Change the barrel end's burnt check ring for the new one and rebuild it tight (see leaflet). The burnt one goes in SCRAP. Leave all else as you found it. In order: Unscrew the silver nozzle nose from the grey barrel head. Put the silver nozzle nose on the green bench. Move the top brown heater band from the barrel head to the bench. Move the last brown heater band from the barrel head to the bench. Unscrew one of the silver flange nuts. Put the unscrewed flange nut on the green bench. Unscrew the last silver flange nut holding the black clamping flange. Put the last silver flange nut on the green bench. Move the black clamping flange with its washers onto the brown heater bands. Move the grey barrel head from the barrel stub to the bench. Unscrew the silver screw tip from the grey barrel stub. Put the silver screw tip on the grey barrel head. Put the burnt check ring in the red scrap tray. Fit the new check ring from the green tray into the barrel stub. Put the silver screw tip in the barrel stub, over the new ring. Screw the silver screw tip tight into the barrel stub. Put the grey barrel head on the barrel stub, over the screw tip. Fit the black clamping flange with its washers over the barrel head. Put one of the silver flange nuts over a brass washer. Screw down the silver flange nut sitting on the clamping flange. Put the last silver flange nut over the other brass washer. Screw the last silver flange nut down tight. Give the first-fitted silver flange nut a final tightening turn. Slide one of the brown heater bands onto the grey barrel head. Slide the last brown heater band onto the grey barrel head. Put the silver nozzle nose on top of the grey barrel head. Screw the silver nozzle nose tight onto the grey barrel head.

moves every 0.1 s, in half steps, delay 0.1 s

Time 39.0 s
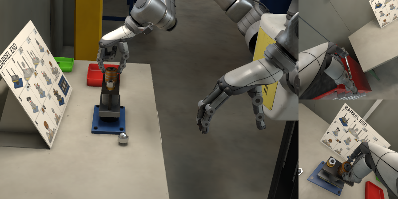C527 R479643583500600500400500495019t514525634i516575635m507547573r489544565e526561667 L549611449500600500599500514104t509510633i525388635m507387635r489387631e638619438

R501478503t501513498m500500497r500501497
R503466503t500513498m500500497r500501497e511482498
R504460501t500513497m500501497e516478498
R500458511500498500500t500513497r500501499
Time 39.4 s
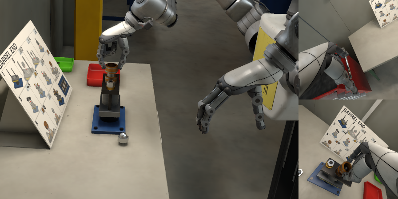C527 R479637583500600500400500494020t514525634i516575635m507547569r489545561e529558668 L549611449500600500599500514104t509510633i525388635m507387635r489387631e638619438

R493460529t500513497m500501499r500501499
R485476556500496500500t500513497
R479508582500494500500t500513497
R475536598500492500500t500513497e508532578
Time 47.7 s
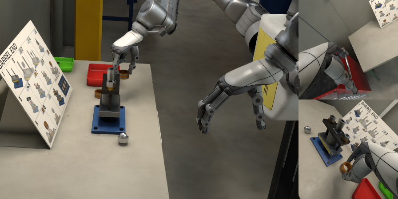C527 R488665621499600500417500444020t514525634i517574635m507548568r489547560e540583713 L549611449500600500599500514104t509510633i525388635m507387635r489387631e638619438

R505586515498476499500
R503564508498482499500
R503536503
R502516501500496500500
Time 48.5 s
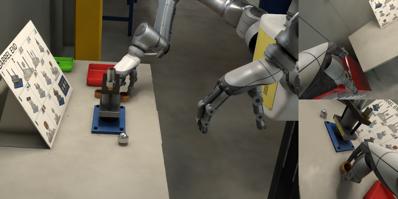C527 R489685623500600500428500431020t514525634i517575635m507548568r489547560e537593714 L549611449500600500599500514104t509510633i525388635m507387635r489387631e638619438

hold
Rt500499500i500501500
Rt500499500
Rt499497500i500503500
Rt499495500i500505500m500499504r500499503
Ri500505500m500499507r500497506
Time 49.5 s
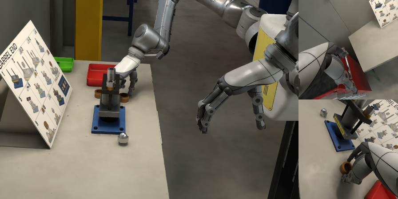C527 R489685623500600500428500431030t513519634i517583635m507547577r489544568e537593714 L549611449500600500599500514104t509510633i525388635m507387635r489387631e638619438

R500460500500502500500t500502500i499498500m500500502
R499452491500516500500t501505500i500495500
R496454481500528500500i500495500
R492454476500536500500t501504500i500495500
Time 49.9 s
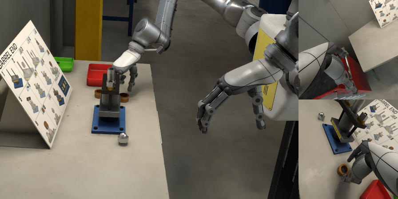C527 R489677622500600500423500437026t514521634i516580635m507547580r489544571e538588713 L550611449500600500599500514104t509510633i525388635m507387635r489387631e638619438

R489452472500538500500t501504500i500495500
R490450470500540500500e476468456
R490452470500540500500t500501500e475462449
R490452470501538503500t500506499i500493499m500500499r500500499
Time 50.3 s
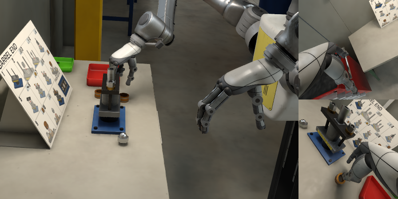C527 R486667616500600500408500461019t514526634i517575636m507547580r489544571e533582705 L549611449500600500599500514104t509510633i525388635m507387635r489387631e638619438

R490452470501538503500t500501500i499499500m500500501r500499500
R490452470502540501500t500504499i500496499m500501500r500500499
R488452470500540500500t500499500i500503500m500500501r500500501
R488452470500540500500
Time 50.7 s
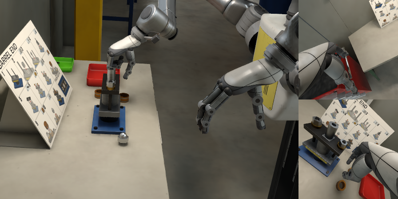C527 R484658609500600500401500489014t515529634i516571635m507547580r489543571e529575693 L549611449500600500599500514104t509510633i525388635m507387635r489387631e638619438

R491452469502540501500
R491452469502540501500t500499501e488458427
R489452468502540501500e490460425
R488454470502540501500e492464426
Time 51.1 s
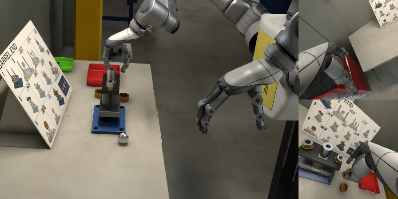C527 R481648603500600500402500519017t515527634i517574635m507547580r489544572e527567679 L549611449500600500599500514104t509510633i525388635m507387635r489387631e638619438

R488456470500538500500e495470429
R490466475500530500500
R494478483500520500500
R499490491502510501500
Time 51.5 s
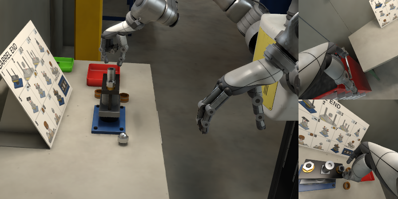C527 R479640596500600500409500542017t515527634i517574635m507547580r489544572e526562668 L549611449500600500599500514104t509510633i525388635m507387635r489387631e638619438

hold
hold
R501498503
R501500503
R501512503
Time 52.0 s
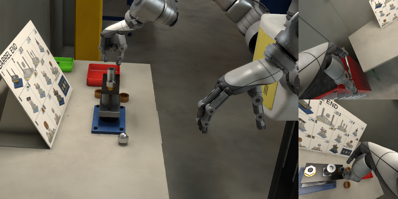C527 R478639596500600501411500545017t515527634i517574635m507547580r489544572e526562667 L549611449500600500599500514104t509510633i525388635m507387635r489387631e638619438

R501526503498498499500
R501534503
R501532503t501503500
R501522503t501506500i500497500
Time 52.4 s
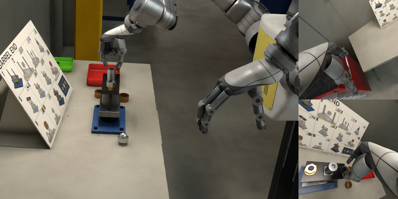C527 R478645596500600500410500544017t515527634i517574635m507547580r489544572e524565667 L549611449500600500599500514104t509510633i525388635m507387635r489387631e638619438

R501512503t501506500
Rt501505500i500497500
Rt500500499i500496500
hold
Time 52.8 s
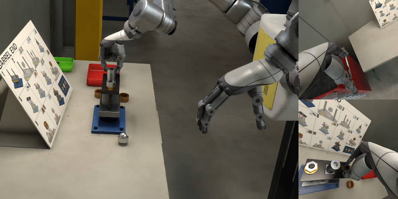C527 R478648595500600500410500544011t515532635i517571635m507547580r489544572e523566666 L549611449500600500599500514104t509510633i525388635m507387635r489387631e638619438

R501498503i500496500
Ri500496500
Rt500499500i500496500
Ri499500500
Rt501513497i502487496m500500498r500500498
Rt503527491i505474489m500500496r500500497
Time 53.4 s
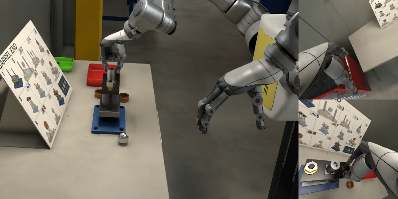C527 R478648596500600500410500544010t515530634i516567636m507547580r489544572e523566666 L549611449500600500599500514104t509510633i525388635m507387635r489387631e638619438

Rt504536485i507466482r500500497
Rt504534485m500500496r500500497
Rt504535485i498467482m500500497r500500497
Rt505535485i504467483m500500497r500500497
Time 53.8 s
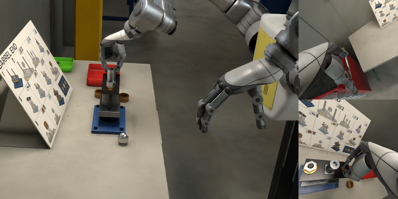C527 R478648596500600500410500544006t516533633i518565635m507547575r489544568e523566666 L549611449500600500599500514104t509510633i525388635m507387635r489387631e638619438

Rt505535484m500500497r500500497
R503498503499496502500t505535485m500500497r500501497
R503498503499476502500t505535485m500500497r500501497
R503498503500454500500t505535485m500500497r500501497e507506542
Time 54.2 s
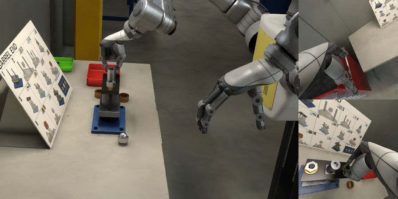C527 R478648595500600500409500541006t516534634i517565635m507547572r489544564e523567669 L549611449500600500599500514104t509510633i525388635m507387635r489387631e638619438

R503498503500442500500t505535485m500501497
R503498503500438500500t505535485r500501498
R503498503500438500500t505534485m500501498
R503498503500442500500t503527490i505474489
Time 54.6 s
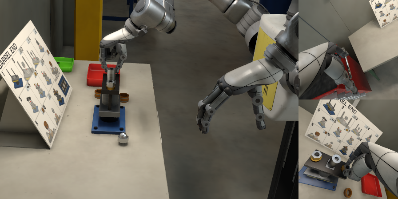C527 R478648595500600501400500501006t516534634i517565635m507548569r489545561e525570680 L549611449500600500599500514104t509510633i525388635m507387635r489387631e638619438

R503498503498462499500t501509497i502491497m500500501e509508531
R502498505497484501500t500499500i500501500r500499501
hold
R501498503500498500500t500499500
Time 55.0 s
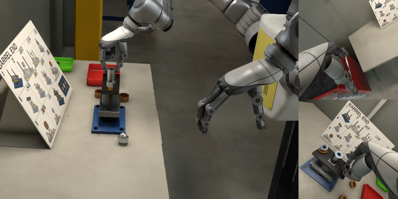C527 R478648595500600500402500478009t516533634i517568635m507548569r489545561e527571685 L549611449500600500599500514104t509510633i525388635m507387635r489387631e638619438

Rt500499500i500500499
Rt500497500i500502500
Rt499494500i500506500m500500502r500500503
Rt499495500i499506500r500499506
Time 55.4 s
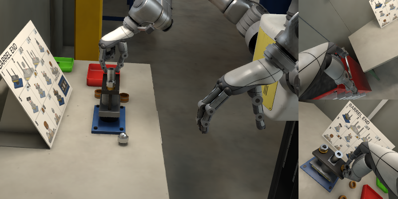C527 R478648595500600500403500477012t515530634i517569635m507548569r489545562e527570685 L549611449500600500599500514104t509510633i525388635m507387635r489387631e638619438

R500498504500502500500t500498500m500499508r500499506
R499498519500506500500i500501500m500499508r500499506
R498498532500510500500m500498505r500500504
R512500530m499500502
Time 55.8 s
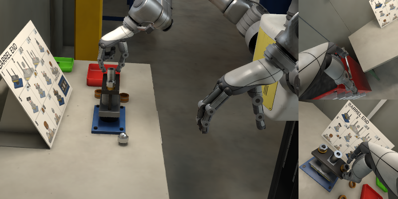C527 R478647598500600500402500480017t515527634i516575635m507547577r489543569e528571687 L549611449500600500599500514104t509510633i525388635m507387635r489387631e638619438

R526500510m499500502
R526498472r500500501
R514498441m500501502
R485498445e476498446
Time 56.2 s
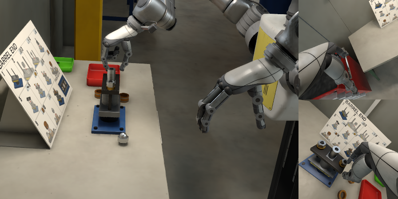C527 R481647597500600500402500482020t515527634i515579636m506546579r489544571e526570683 L549610449500600500599500514104t509510633i525388635m507387635r489387631e638619438

R460498476i501493499e484502468
R461498528i500498500e501506513
R481498566e517510550
R515498562e521504551
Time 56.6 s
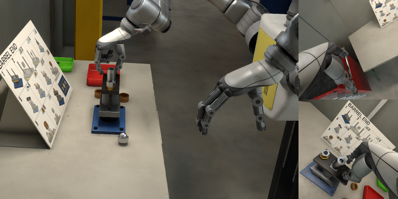C527 R475647594500600501402501482023t514521634i517574635m507547580r489544571e526571684 L549611448500600500599500514104t509510633i525388635m507387635r489387631e638619438

R540500529t501506500e514498529
R544500476e495492481
R523498440500500500500e480492447
R488496444t500499500
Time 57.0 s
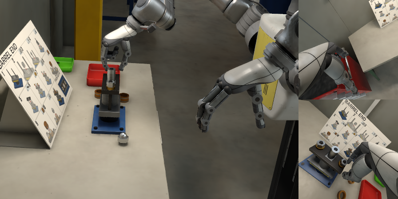C527 R481647597500600500402500482019t515528634i515579636m507547580r489544571e526569683 L549610449500600500599500514104t509510633i525388635m507387635r489387631e638619438

R460498476t500499500
R461498530
R479498565
R515498562
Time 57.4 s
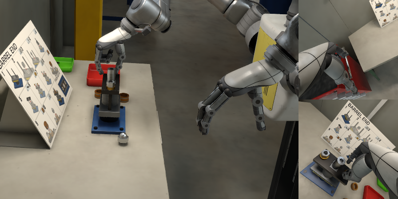C527 R475647594500600500402500482023t514521635i517574636m507547580r489544571e526571685 L549611448500600500599500514104t509510633i525388635m507387635r489387631e638619438

R543500527t501507499e517492524
R544500474t500502500
R523496440
R487498446
